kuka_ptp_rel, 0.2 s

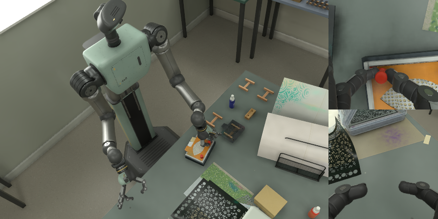R joints -10 -8 27 123 -21 -55 96, 537 -380 959, 80 -17 -57, -20 -98 0, 43, tips 0 -32 129, 23 99 133, 0 29 130, -23 102 129. L joints 11 6 -17 95 -33 -91 147, 538 139 828, 24 10 -96, 13 -99 -7, 7, tips 0 11 142, 23 -86 142, 0 -13 145, -23 -89 140. Torso joints 830. Base. Camera 1108 -444 2293, -52 31 -80, 66 73 -15

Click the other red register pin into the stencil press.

R: PTP_REL {A1 -0.14, A2 -0.06, A3 0.24, A4 0.21, A5 -0.45, A6 0.08, A7 0.32}
R: GRIP(43.1)
L: PTP_REL {A1 -0.20, A2 -1.53, A3 1.65, A4 2.15, A5 -0.29, A6 -2.76, A7 -1.44}
L: GRIP(0.0)
L: SET_thumb({thumb_x 0.0, thumb_y 10.6, thumb_z 4.2})
L: SET_index({index_x 0.0, index_y 2.5, index_z 2.9})
L: SET_middle({middle_x 0.0, middle_y -18.3, middle_z 10.6})
